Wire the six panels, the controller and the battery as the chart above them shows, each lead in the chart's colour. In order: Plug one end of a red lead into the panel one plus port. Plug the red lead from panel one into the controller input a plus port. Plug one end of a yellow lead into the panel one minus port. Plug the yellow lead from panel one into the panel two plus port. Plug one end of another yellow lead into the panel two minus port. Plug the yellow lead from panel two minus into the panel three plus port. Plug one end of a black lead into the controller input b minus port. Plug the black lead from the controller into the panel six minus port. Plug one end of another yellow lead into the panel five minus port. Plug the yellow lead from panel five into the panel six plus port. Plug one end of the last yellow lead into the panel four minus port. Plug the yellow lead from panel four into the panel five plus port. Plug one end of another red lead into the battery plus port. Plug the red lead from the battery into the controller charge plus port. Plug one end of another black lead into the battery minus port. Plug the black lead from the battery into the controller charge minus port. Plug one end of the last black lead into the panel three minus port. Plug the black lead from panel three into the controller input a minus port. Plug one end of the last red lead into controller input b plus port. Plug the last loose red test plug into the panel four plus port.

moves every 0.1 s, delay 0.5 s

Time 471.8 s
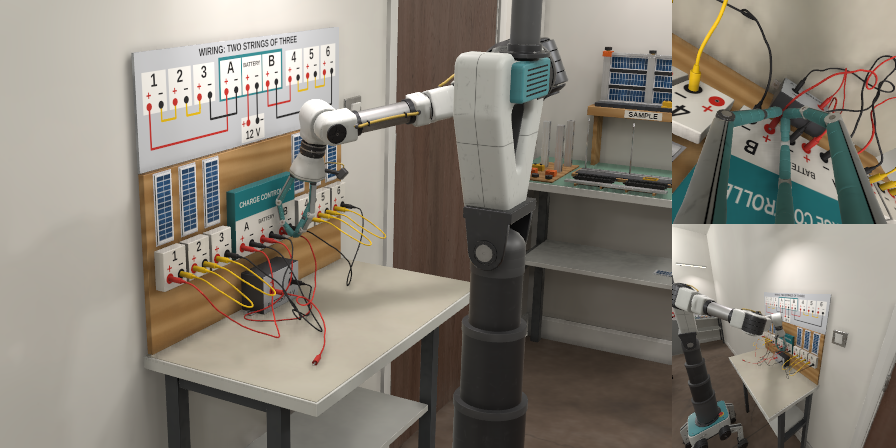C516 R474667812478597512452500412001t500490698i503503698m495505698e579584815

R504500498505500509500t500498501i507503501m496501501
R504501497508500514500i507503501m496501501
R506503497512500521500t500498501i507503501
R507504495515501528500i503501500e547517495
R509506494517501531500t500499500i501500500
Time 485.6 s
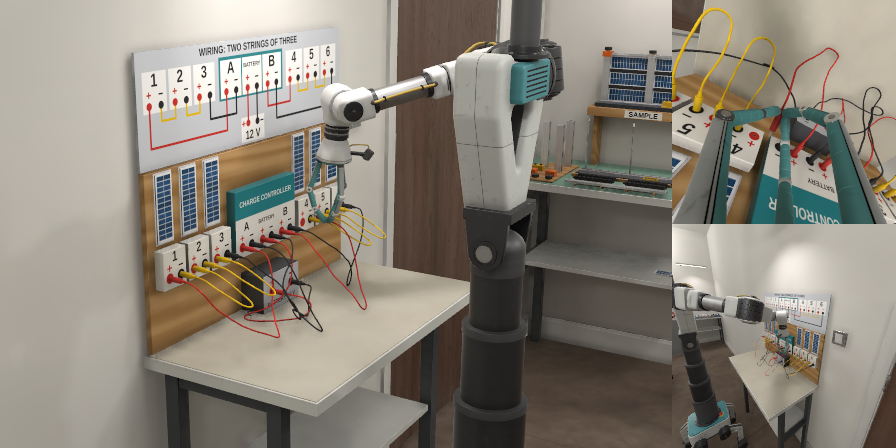C516 R492663826491599506443500418003t500488699i503502698m495505699e587569819

R500500499501499501500
R499502500501497502500
R498504501501496502500
R497504501
R496502501500498500500
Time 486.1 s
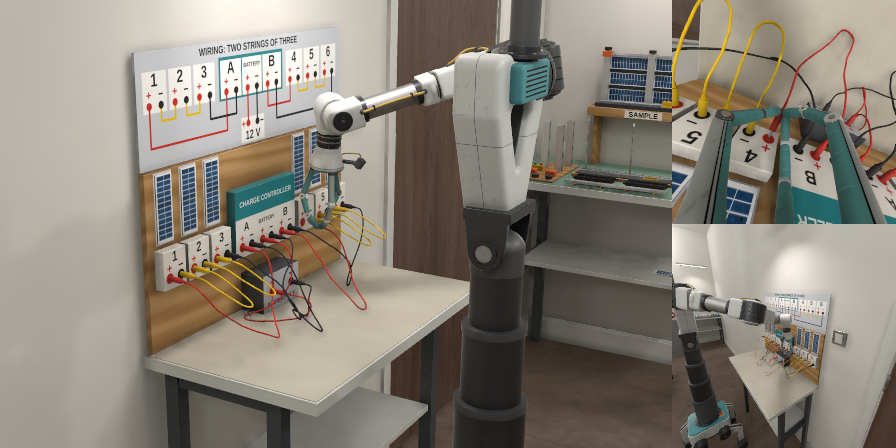C516 R489667830491599507439500421003t500488699i503502698m495505699e584571819

R495500501
R496500501501499501500
R497500501503500504500
R498502501504500506500
R498501500504500506500
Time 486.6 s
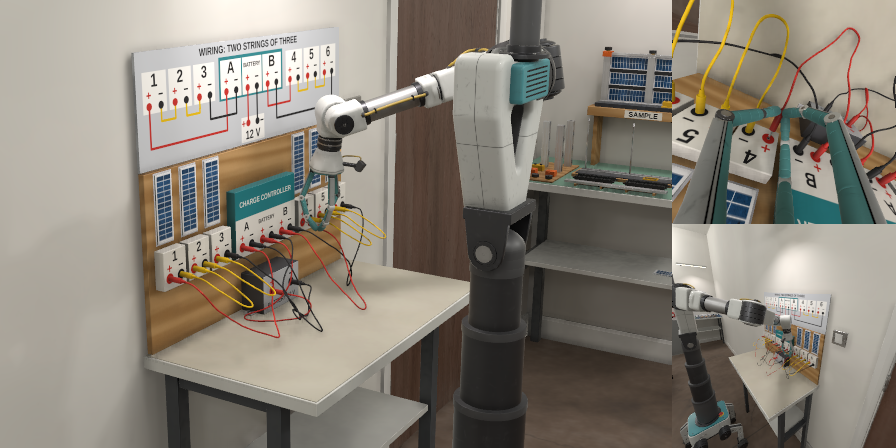C516 R488669831489599508442500419003t500488699i503502698m495505699e585571819

R498500499503500504500
hold
R499499499
Rt500509497i492496497m509492496
hold
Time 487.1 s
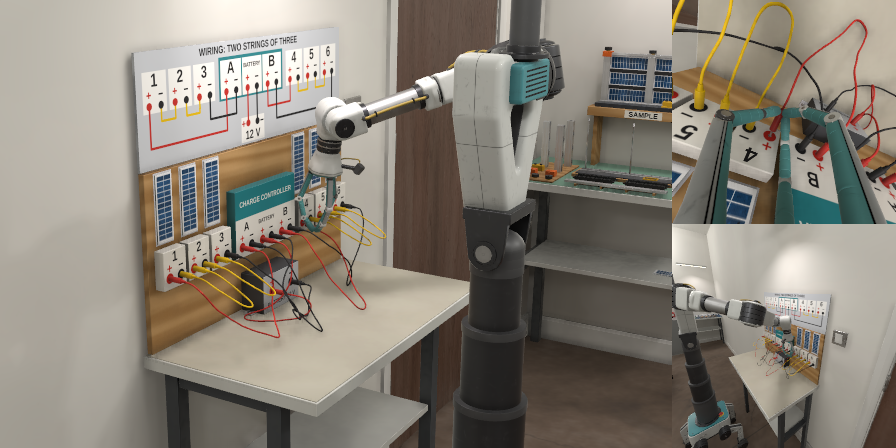C516 R486670832485598510442500418003t500488699i503502698m495505699e585572818

hold
R500494499502500503500t500512496i488494495m513490494
R500491498503500504500t500514496i487493494m514489493
R499488499504500506500t500515495i485492493m516488492
R497488499504500505500t500512496i488494495m513490494
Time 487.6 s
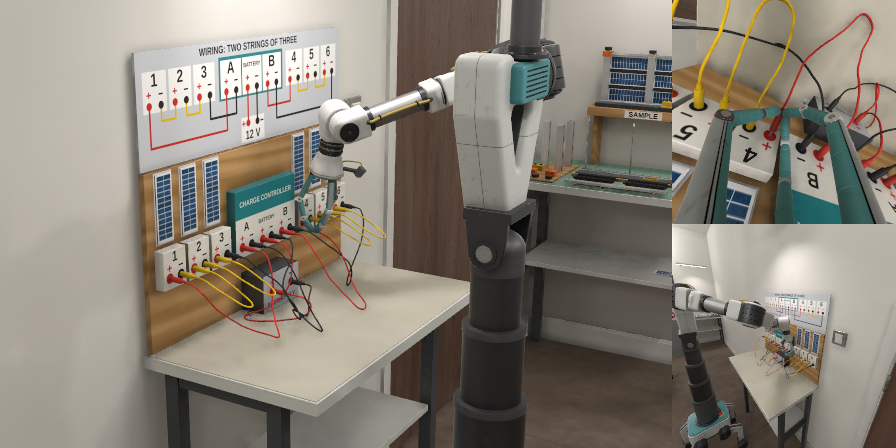C516 R486670832482598512442500418003t500488699i503501698m495505699e587573819

R494490501503500504500t500507498i494497498m507493497
R493492502502499503500
R496495500
R500496498
R501497497502500502500t500505498i496499498m504495497
